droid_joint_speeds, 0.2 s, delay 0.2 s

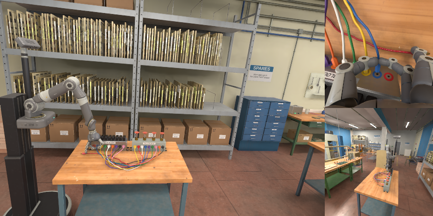R joints 12 52 14 116 113 -10 67, 562 18 55, 17 4 -98, -98 0 -17, 0, tips 0 -13 159, 30 95 176, 0 9 162, -30 95 176. Torso joints 978. Base. Camera 863 -1673 925, 18 95 -24, 98 -17 8

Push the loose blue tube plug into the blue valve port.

[0.13, -0.03, 0.05, 0.03, 0.00, -0.02, -0.09, 1.00, 0.000, 0.000, 0.000, 0.000, 0.000, 0.000, 0.000, 0.000, 0.000, 0.000, 0.000, 0.000, 0.000, 0.000, 0.000, 0.00]
